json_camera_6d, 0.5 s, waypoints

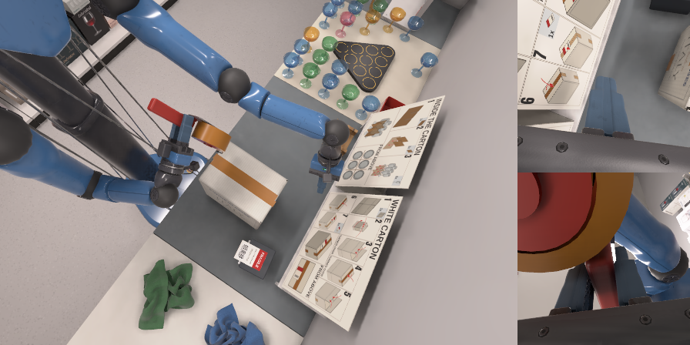R -205 -149 676, 28 -95 -10, -73 -28 62, 26. L 212 54 832, 0 73 68, -91 -29 31, 0. Base. Camera 1105, 7 -32 -94
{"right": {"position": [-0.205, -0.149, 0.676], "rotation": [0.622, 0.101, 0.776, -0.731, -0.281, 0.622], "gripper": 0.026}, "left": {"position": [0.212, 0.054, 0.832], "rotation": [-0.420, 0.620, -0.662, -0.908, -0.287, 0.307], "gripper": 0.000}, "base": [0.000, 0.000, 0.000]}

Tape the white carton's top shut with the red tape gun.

{"right": {"position": [-0.100, -0.084, 0.651], "rotation": [0.536, 0.161, 0.829, -0.766, -0.321, 0.557], "gripper": 0.000}, "left": {"position": [0.213, 0.053, 0.830], "rotation": [-0.411, 0.625, -0.663, -0.911, -0.280, 0.301], "gripper": 0.000}, "base": [0.000, 0.000, 0.000]}
